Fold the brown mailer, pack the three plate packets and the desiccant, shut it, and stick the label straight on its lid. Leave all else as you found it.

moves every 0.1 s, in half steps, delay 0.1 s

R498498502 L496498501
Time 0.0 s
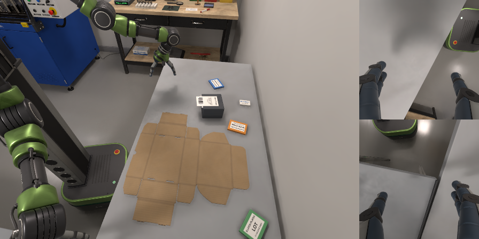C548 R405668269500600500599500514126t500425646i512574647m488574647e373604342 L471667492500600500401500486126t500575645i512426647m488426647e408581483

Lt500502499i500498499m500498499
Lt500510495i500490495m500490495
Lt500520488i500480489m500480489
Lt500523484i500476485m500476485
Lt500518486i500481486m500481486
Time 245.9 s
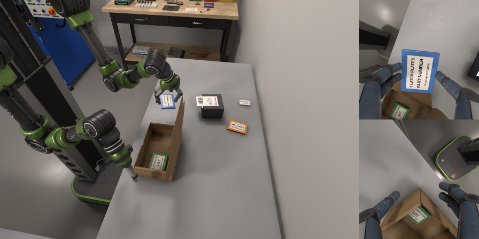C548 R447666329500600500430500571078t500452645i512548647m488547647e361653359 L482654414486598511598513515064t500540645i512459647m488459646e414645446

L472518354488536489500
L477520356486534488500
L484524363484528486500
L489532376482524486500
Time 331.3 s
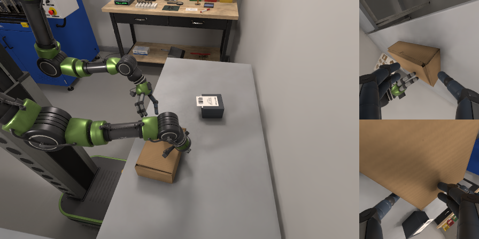C548 R493669365486582556424455547074t500454645i512544647m488545646e403604332 L462656399525563426552556565075t500547645i512454646m488455646e353615437

R495510495492488485500
R495500495
R499490494
R503474492500502498500
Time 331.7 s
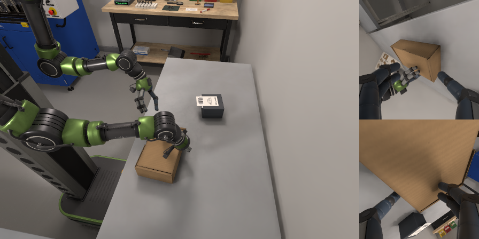C548 R493669365489584552419462544075t500454645i512546646m488545646e400606332 L463653401524563426552556565075t500547645i512454646m488455646e354615436

R507458489502510502500i500494500
R504450487503522508500i500501500
R500450484506532511500i500504500
R498452482506540515500i500505500
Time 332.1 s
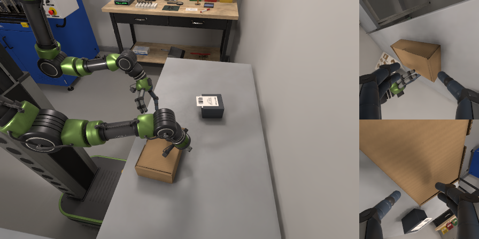C548 R494664363491584554422460549072t500454645i512541647m488545646e399606332 L463653400524563426552556565075t500547645i512454646m488455646e354615436

R497454478506544515500
R497454478506544517500
R497456476506544517500
R499456476506544517500
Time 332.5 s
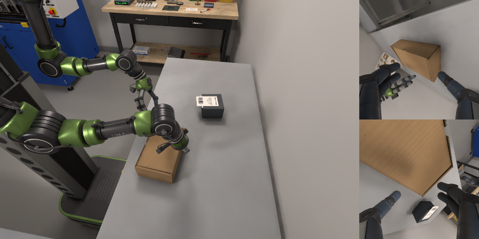C548 R494656360497581558440452564074t500454645i512545647m488545646e399606331 L463653400524563426552556565075t500547645i512454646m488455646e354615436

R499458476506542515500
R499464480506534513500
R498472484505526509500
hold
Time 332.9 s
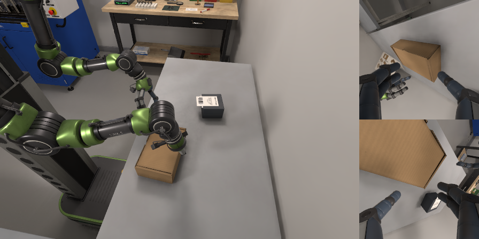C548 R494650356504579561459446573074t500454645i512545647m488545646e399606329 L463653400524563426552556565075t500547645i512454646m488455646e354615436

hold
R498496498500502502500
R498498500
hold
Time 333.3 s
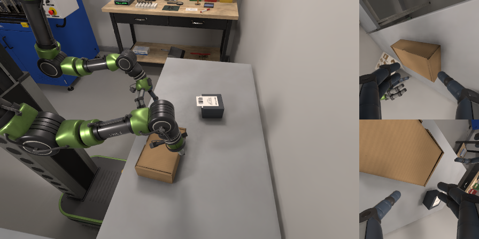C548 R494649356505579561464444575074t500454645i512545647m488545646e399606329 L463653400524563426552556565075t500547645i512454646m488455646e354615436

Lt500498500i500502500m500502500
L504498499498496500500t500490500i500510500m500510500
L514496498494494501500t500488500i500512500m500512500
L530494498488486500500t500488500i500512500m500512500
L546490498480478501500t500488500i500512500m500512500
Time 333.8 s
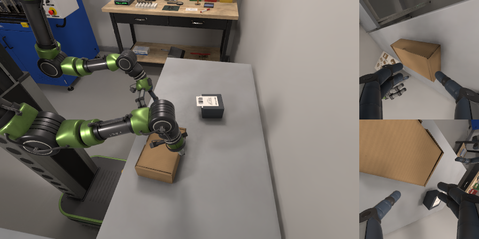C548 R494649356505579561464444575074t500454645i512545647m488545646e399606329 L464653400525562426551557565060t500539645i512462646m488462646e354615436

L557490500474472501500t500496500i500503500m500503500
L563492506472468502500i500501500m500501500
L564492510470466502500t500498500i500501500m500502500
L560496512470466502500t500487497i500510498m500510498
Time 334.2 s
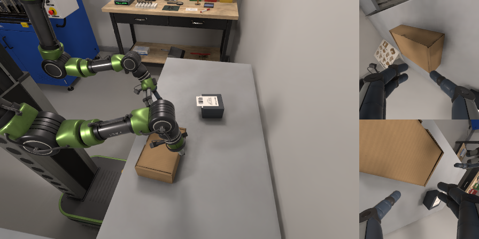C548 R494649356505579561464444575074t500454645i512545647m488545646e399606329 L472651400535553423542565563044t500531645i512470646m488470647e359616435

L557496517468464502500t500496500i500505500m500504500
L553500521468464502500t500492498i500507499m500507499
L550500526468464504500t500504501i500499501m500498501
L546502530470464504500
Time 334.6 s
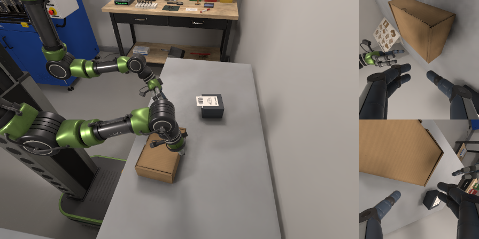C548 R494649356505579561464444575074t500454645i512545647m488545646e399606329 L482651402549540423529576558030t500523644i512476646m488476646e363617435

L543504533470466504500
L541506535470464504500m500499500
L537508537470464504500
L536508542470464504500
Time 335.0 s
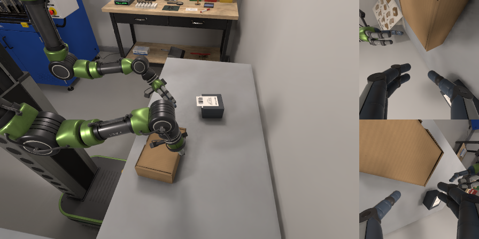C548 R494649356505579561464444575074t500454645i512545647m488545646e399606329 L490651407562529428517586549034t500527645i512475647m488475647e366617434

L532508544468464504500
L530508546468466504500
L527508549468466504500
L525508551470466504500
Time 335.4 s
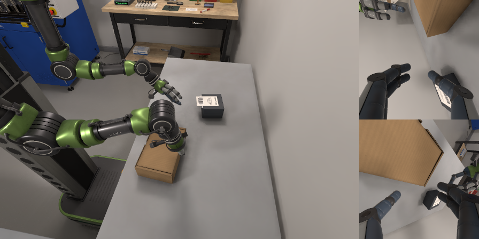C548 R494649356505579561464444575074t500454645i512545647m488545646e399606329 L496652414575519437506593535035t500527645i512475647m488475646e367617434

L523508553470464504500
L523508553468464504500
L521508554468466504500
L519508554470468502500
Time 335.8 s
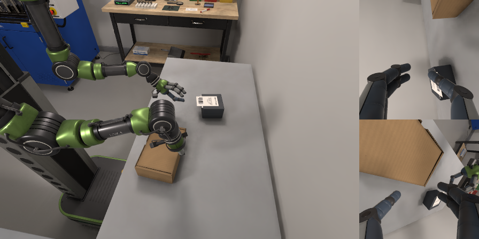C548 R494649356505579561464444575074t500454645i512545647m488545646e399606329 L501654423586511450499598520035t500527645i512475647m488475646e368617434

L514506547476472501500
L511504537482478502500
L505502524488486502500
hold
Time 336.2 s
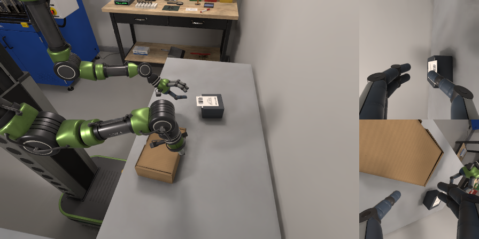C548 R494649356505579561464444575074t500454645i512545647m488545646e399606329 L504655431593506463495600505035t500527645i512475647m488475646e370617434

hold
L498498500
hold
hold
L506512497
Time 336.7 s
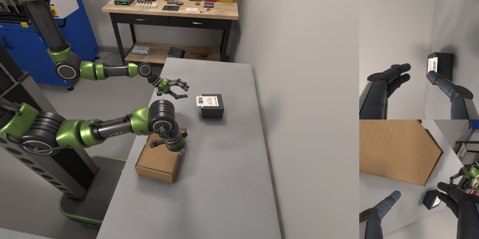C548 R494649356505579561464444575074t500454645i512545647m488545646e399606329 L504655433594505465495600502035t500527645i512475647m488475646e370617434

L514528498
L528552496
L540566497
L552570495
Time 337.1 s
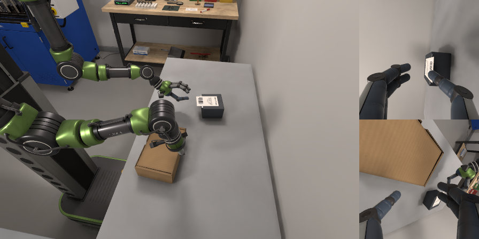C548 R494649356505579561464444575074t500454645i512545647m488545646e399606329 L507660432594505465495600502035t500527645i512475647m488475646e373617434

L558560496
L558540498
L554520499
L544506500
